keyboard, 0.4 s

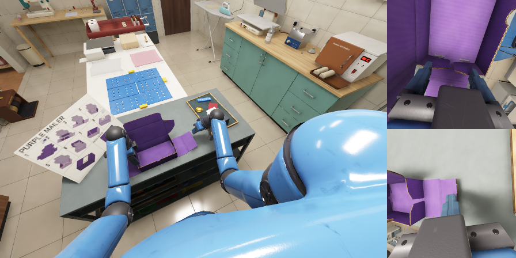R 4 735 533, -51 84 18, 77 36 52, 0. L -329 738 362, 4 100 2, 43 0 -90, 80. Base. Camera 818, 0 80 60, 100 0 0

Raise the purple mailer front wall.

R> d9 f17 w17 k2 e6 j2
